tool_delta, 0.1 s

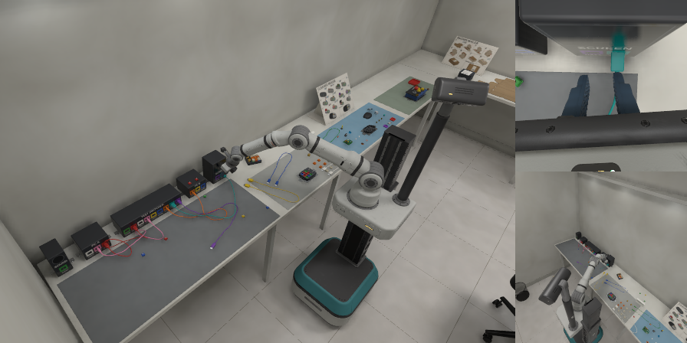R -124 1328 1472, -34 90 27, 62 0 78, 29. Base. Camera 1419, 4 66 75, 100 -6 0

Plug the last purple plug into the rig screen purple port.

R473458483511499478500 B500500500
